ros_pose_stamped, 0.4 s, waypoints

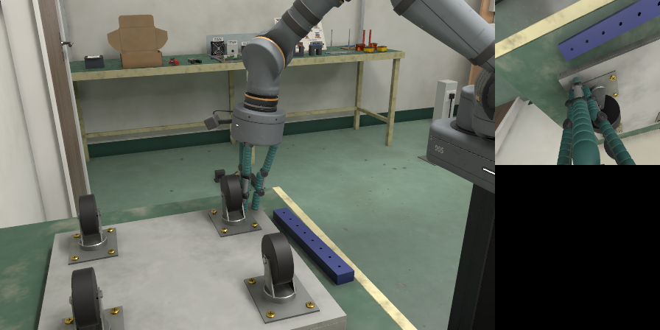R 533 -117 827, 15 -2 -99, -36 93 -8, 20. Base. Camera 754 651 1215, -26 -90 -36, -96 29 -2
pose: {position: {x: 0.5331, y: -0.1172, z: 0.8266}, orientation: {x: -0.184, y: 0.980, z: -0.025, w: 0.070}}
gripper: {position: 0.0196}
base: {forward: 0.0000, left: 0.0000, turn_left: 0.000}

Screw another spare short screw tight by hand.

pose: {position: {x: 0.5354, y: -0.1248, z: 0.8264}, orientation: {x: -0.549, y: 0.833, z: 0.005, w: 0.071}}
base: {forward: 0.0000, left: -0.0001, turn_left: 0.000}
